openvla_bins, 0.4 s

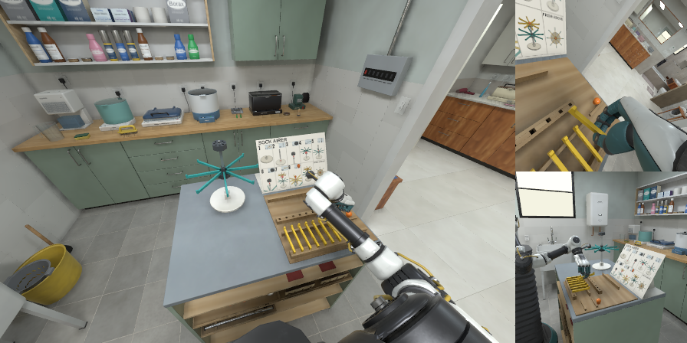R 317 168 716, 1 83 56, 87 -29 41, 4, tips 15 38 124, 23 57 125, 7 57 126, -10 41 58, -21 40 53. Base. Camera 692, 0 -80 -60

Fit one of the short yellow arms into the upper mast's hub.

62 74 127 130 65 91 0 128 128 128 128 128 128 128 128 128 128 130 127 128 129 127 128 128 128
